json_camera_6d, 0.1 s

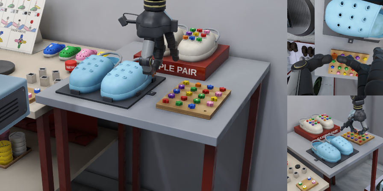R 28 -71 1259, -1 92 40, 35 -37 86, 11, tips 0 -20 158, 30 117 163, 0 14 160, -30 117 163. Camera 1386, 1 -92 -40
{"arm": {"position": [0.028, -0.071, 1.259], "rotation": [-0.937, -0.148, 0.317, 0.350, -0.374, 0.859], "gripper": 0.011, "thumb": [0.000, -0.020, 0.158], "index": [0.030, 0.117, 0.163], "middle": [0.000, 0.014, 0.160], "ring": [-0.030, 0.117, 0.163]}}

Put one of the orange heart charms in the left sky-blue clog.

{"arm": {"position": [0.007, -0.078, 1.267], "rotation": [-0.752, -0.270, 0.602, 0.659, -0.296, 0.691], "gripper": 0.000, "thumb": [0.000, -0.017, 0.156], "index": [0.030, 0.117, 0.163], "middle": [0.000, 0.009, 0.158], "ring": [-0.030, 0.117, 0.163]}}
